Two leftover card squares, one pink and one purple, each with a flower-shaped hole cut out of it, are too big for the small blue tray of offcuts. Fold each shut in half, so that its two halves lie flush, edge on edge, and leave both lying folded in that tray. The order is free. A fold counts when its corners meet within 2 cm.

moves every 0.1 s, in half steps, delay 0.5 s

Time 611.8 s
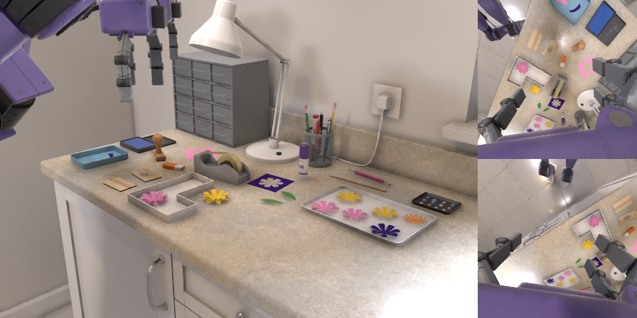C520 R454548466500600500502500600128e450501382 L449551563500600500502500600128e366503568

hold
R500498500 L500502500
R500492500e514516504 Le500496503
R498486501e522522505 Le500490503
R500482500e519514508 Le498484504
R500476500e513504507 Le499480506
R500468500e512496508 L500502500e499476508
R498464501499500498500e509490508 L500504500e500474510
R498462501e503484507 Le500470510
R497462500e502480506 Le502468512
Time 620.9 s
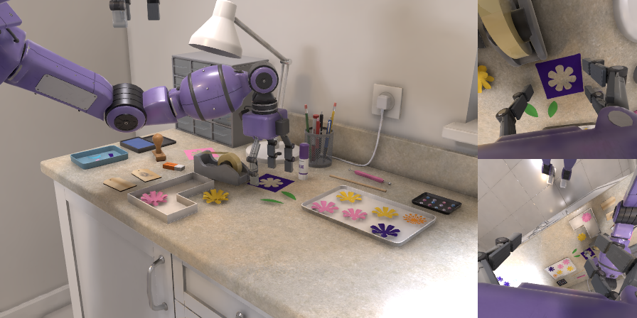C520 R454518466500600500502500600128e451490388 L518618543505600501562496579102e432572537

hold
L500510503
L498518504499502498500
L497522502
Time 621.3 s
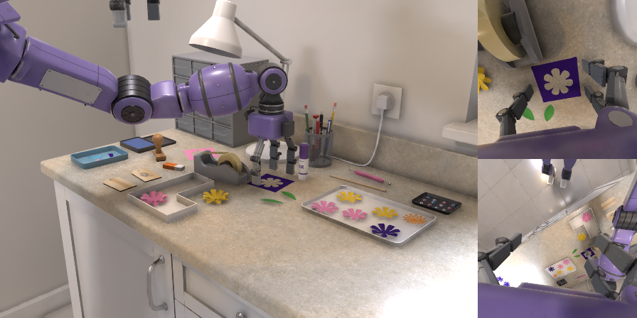C520 R454518466500600500502500600128e451490388 L519619545499600500561500579102e436568536

L500518500
L502514499
hold
L502510499
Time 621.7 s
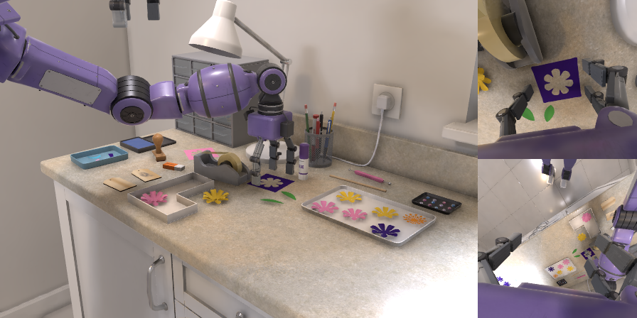C520 R454518466500600500502500600128e451490388 L519620545500600500561500579102e436568536

L502510499500500500490
L502510499500500500490
L502508499500500500490
hold
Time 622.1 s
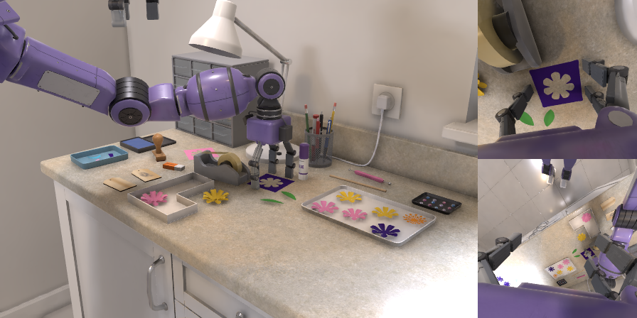C520 R453518465500600500502500600128e451490388 L518622545501600500562500578103e435569536

L500510500500500500487
hold
hold
hold
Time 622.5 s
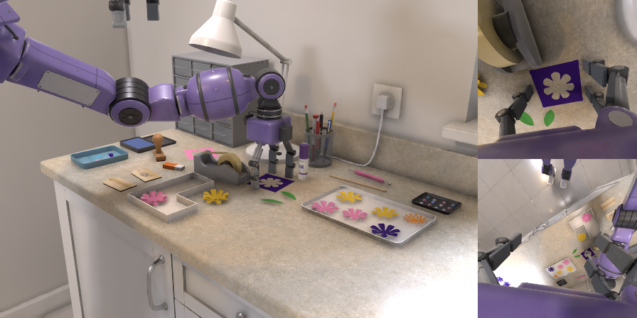C520 R454518466500600500502500600128e451491388 L518622545500600500562500578102e435569536

L500510500
L501512502
L501512502500500500490
L501510502500500500490
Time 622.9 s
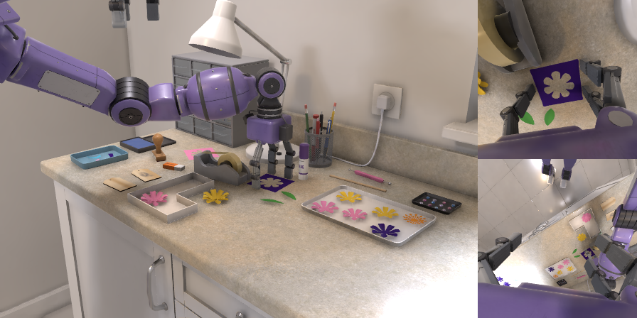C520 R454518465500600500502500600128e451491388 L518622545500600500562500578095e435569536

L500512500500500500490
L498512501500498500490
L498512501500498500490
L500512503500500500490
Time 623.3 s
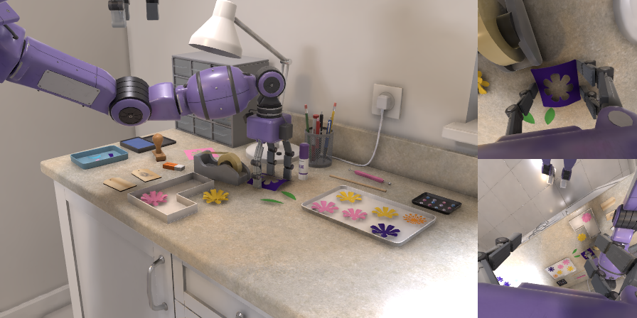C520 R453518465500600500502500600128e451491388 L518621545500600500562500578084e435569536

L500512503500500500490
L500512503500500500490
L498512501500500500490
L498512501500500500490
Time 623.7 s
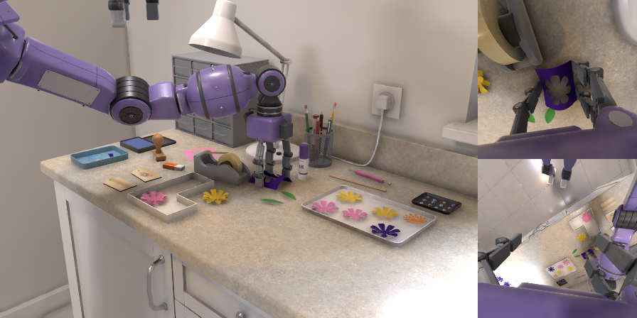C520 R453518465500600500502500600128e451491388 L518620545500600500562500578068e435569536

L498510501500498500490
L498510501500498500490
L500510500500500500490
L500508500500500500490
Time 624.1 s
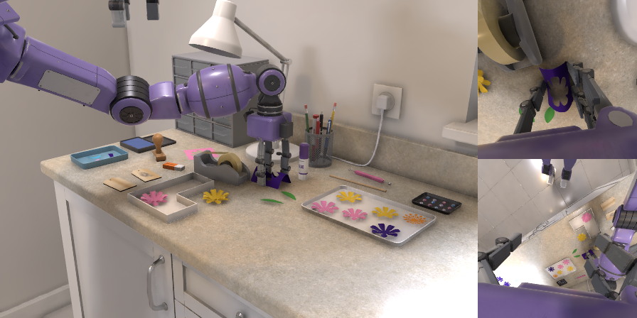C520 R454518465500600500502500600128e451491388 L519620545500600500562500578049e435569536

L500508500500500500490
L500508503500500500490
L498508501500500500492
hold
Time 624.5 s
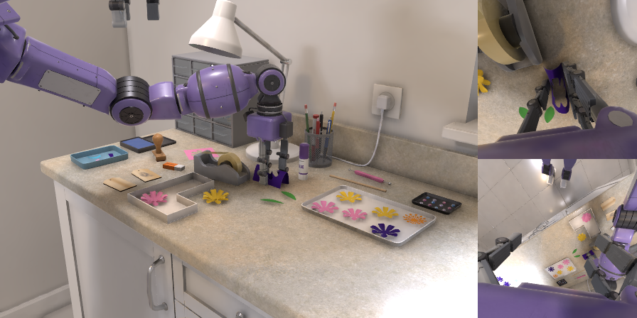C520 R454518465500600500502500600128e451491388 L518620545500600500562500579030e435569536

L500506500
hold
L500508500
hold
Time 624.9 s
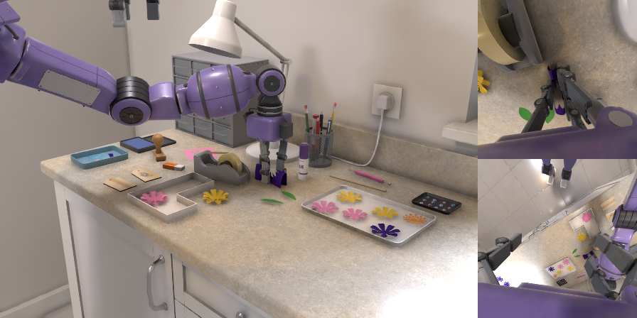C520 R454518465500600500502500600128e451490388 L519620545500600500562500578011e435569536

hold
L500510500
hold
L500508500
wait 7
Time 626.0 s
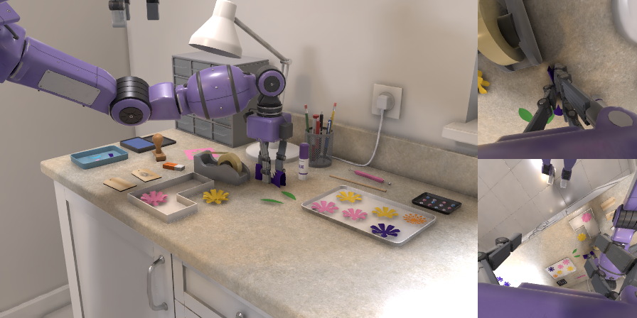C520 R454518465500600500502500600128e451491388 L518621545500600500562500578005e435569536

hold
hold
hold
hold
hold
L500510500
hold
L500508500
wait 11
L509502495502498493500
L521496488506496488500
L533488481509494483500
L541480475509490480500
L553474460506486475500
L560470447503482475500
L560468431492478481500
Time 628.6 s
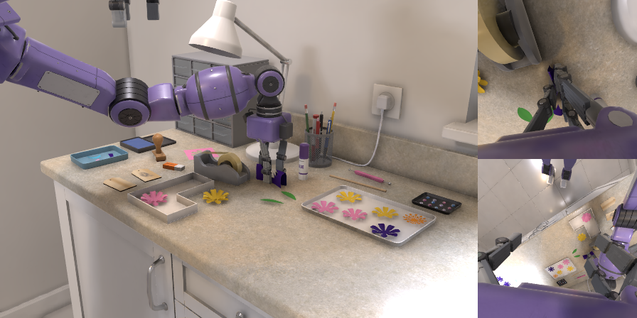C520 R454518466500600500502500600128e451490388 L520621545503600501561497579005e435570536

L554470421483478488500
L540474425473480496500
L523480430468484502500
L511484440467488506500
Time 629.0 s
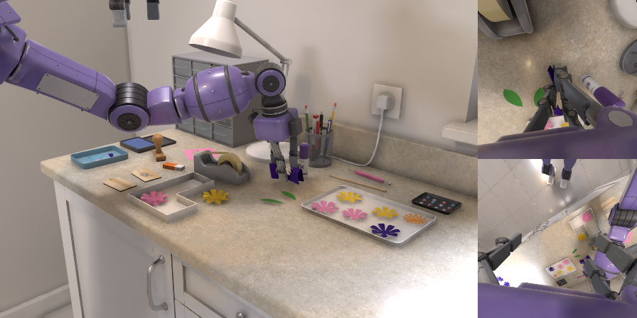C520 R454518466500600500502500600128e451490388 L530616538519598508553483583005e435572533

L505488445465490507500
L500490449463492509500
L496492450465494510500
L493492452465494510500
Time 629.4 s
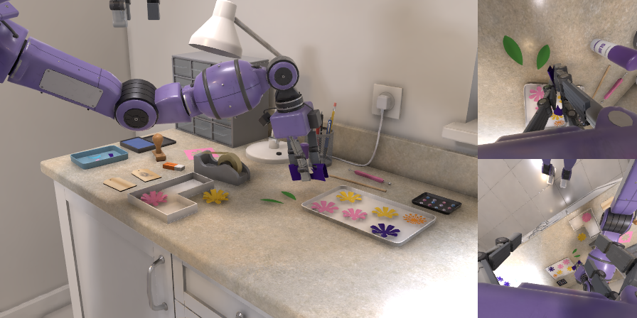C520 R454518465500600500502500600128e451490388 L540610522525597497537493592005e441568523

L491496453463494509500
L488496456463494509500
L486496457465494510500
L485498458465492510500
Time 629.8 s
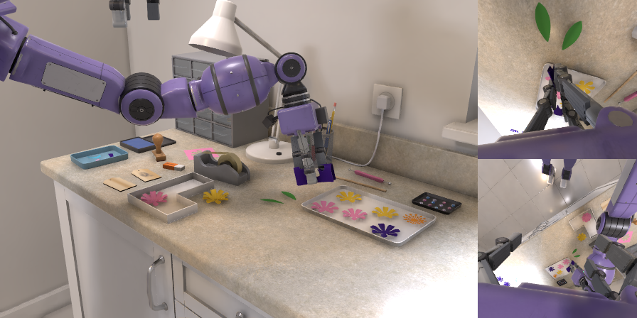C520 R454518466500600500502500600128e451490388 L541607510520594473530520593005e445563519

L485498456465492510500
L482502455465492510500
L481500454466490509500
L480506452468490511500
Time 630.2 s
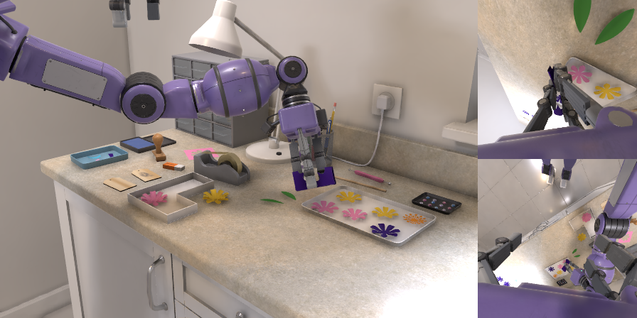C520 R454518466500600500502500600128e451490388 L539605499516585449524546585005e447562517

L481506451466488512500
L483510450466488512500
L486516450469488512500
L491518453472488510500
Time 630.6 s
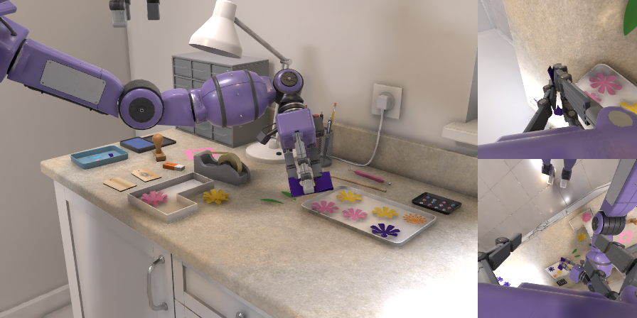C520 R454518466500600500502500600128e451490388 L536605490514570430515569571005e445566515

L494518461475490507500
L496516470479494506500
L498514478484496505500
L498516484486498501500
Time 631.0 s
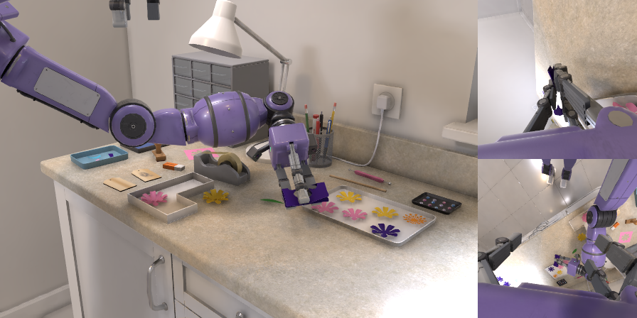C520 R454518466500600500502500600128e451490388 L532607479516552416502585553005e441575511

L498516488487498500540
L499510493493498501540
L500502497498500501540
L500500500500500500540
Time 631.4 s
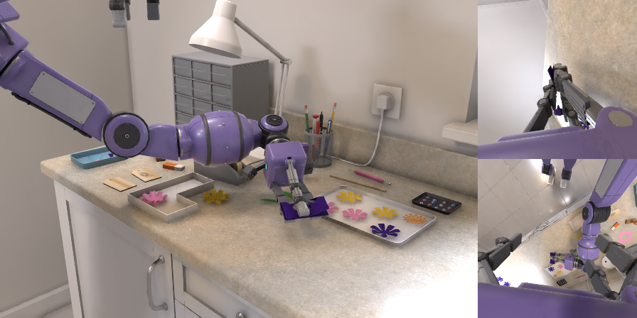C520 R454518466500600500502500600128e451490388 L531610471519537409494593537005e438580506

L500500500500500500540
L500502500500500500539
hold
hold
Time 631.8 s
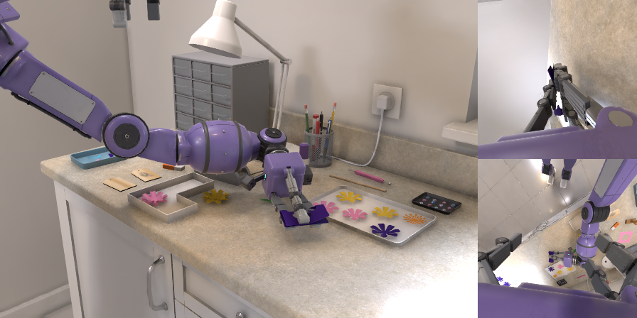C520 R454518466500600500502500600128e451490388 L530613469520530407493595530005e438580505

L500500500503500500500
L500500497515500503500
L501500492531500506500
L502500486536500507500
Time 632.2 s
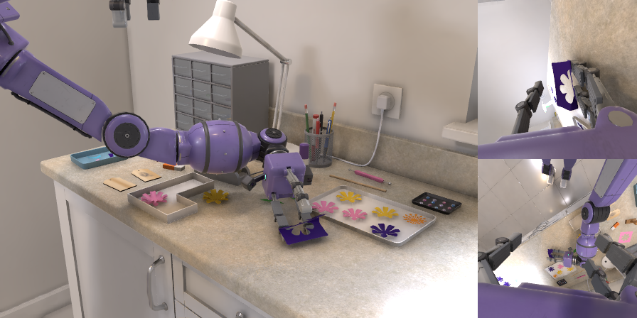C520 R454518466500600500502500600128e451490388 L530613469520530407494595529062e438580505

L502500486536500507500
L503502488535500508500
R500500500 L504502489535500508500
L503506488536500507500
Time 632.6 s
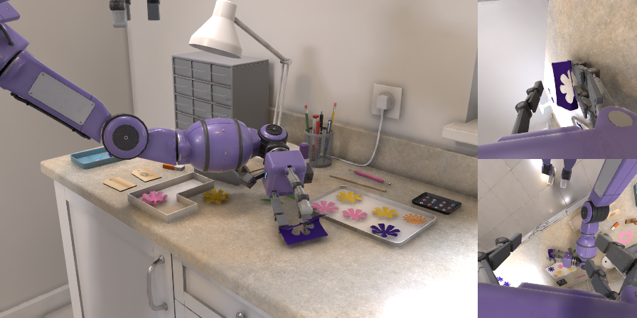C520 R454518466500600500502500600128e451491388 L531613468519538410492593537062e437581505

L502504490536500507500
L500500500531500506500
L497498512524500504500
L495490522522500505500
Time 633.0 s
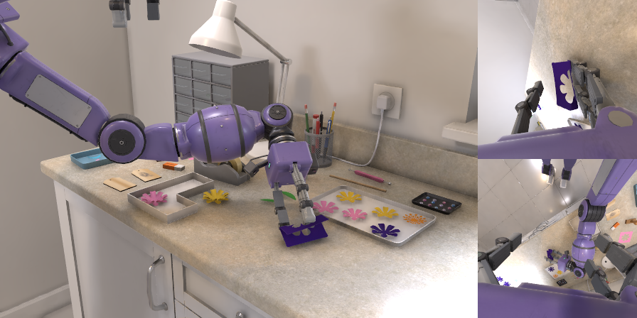C520 R454518466500600500502500600128e451490388 L531613466517559421487580558062e437581501

L496478524522500505500
L498474520524502504500
L497478512527502504500
L498486510531500506500
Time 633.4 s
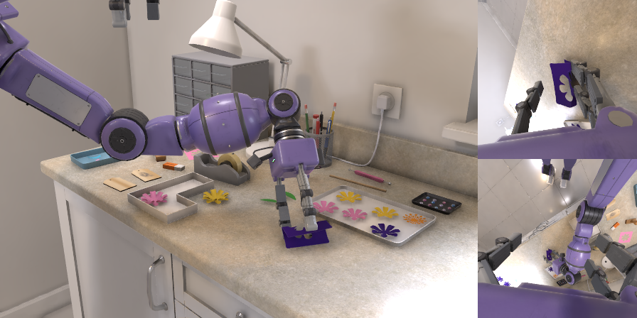C520 R454518465500600500502500600128e451490388 L531614465513580441483560578062e440578499

L498492510535500508500
L498498510536500510500
L499494508536500507500
L498496510536500507500
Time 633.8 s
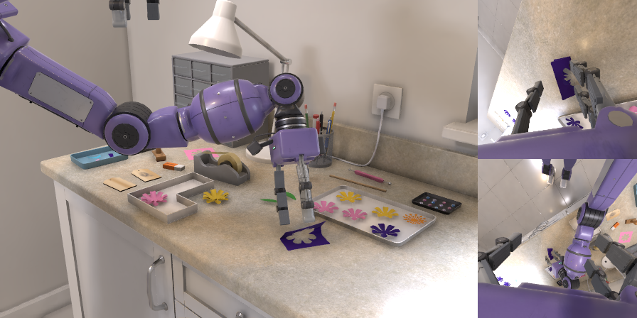C520 R454518466500600500502500600128e451490388 L530610469510589456482545587062e442575499

L498496510533500507500
L499496506521500504500
hold
hold
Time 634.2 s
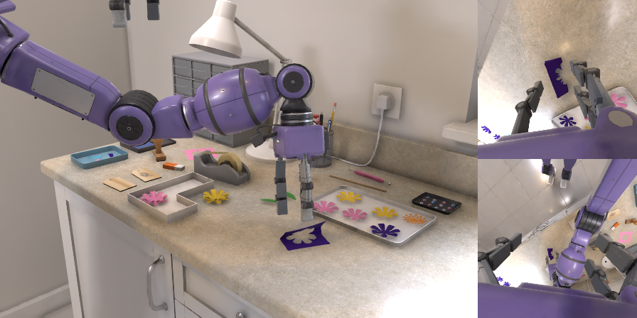C520 R454518466500600500502500600128e451490388 L530608471504598480479520596062e446568497

L502500512498498501462
L503500523498494501460
L505500519500494500460
L501502507500498500500
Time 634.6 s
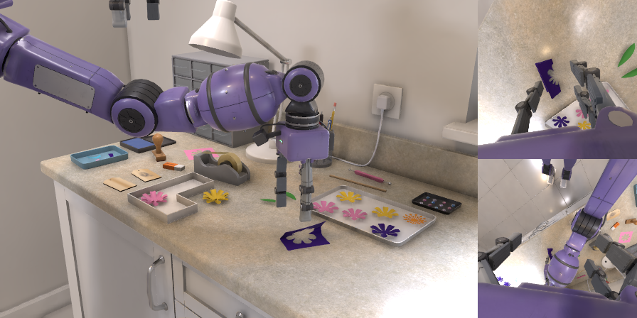C520 R454518465500600500502500600128e451490388 L530607473500600500479500598062e449562493

L500500500
L500500500500500500470
hold
L502500499
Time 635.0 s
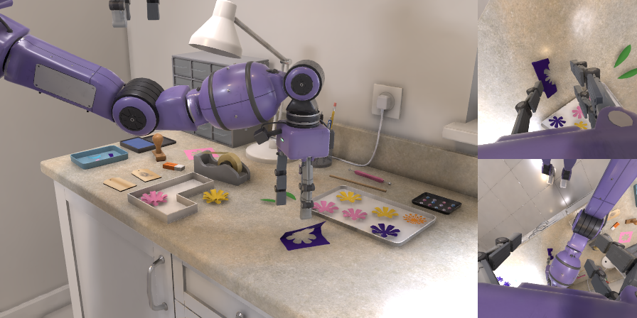C520 R454518465500600500502500600128e451490388 L530607476500600499476501597062e449562494

L502508490
L503516482
L504520479
L505518478
